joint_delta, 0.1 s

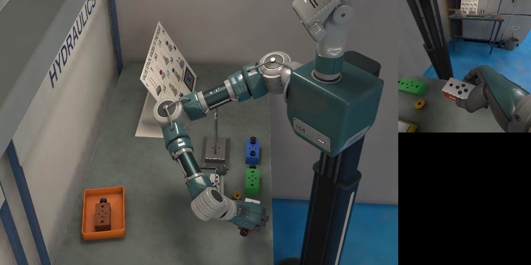R joints 66 33 -94 102 116 -85 -51, 282 -36 91, -45 -35 -82, -62 79 0, 39, tips 15 18 125, 20 74 125, 3 72 125, -12 71 121, -28 69 109. Torso joints 795. Base. Camera 1114 731 1334, -49 -59 -64, -76 65 -1

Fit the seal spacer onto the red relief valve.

R509543533494529524539485t505546481i500473492m501485495r501493499l500497499 B500500500
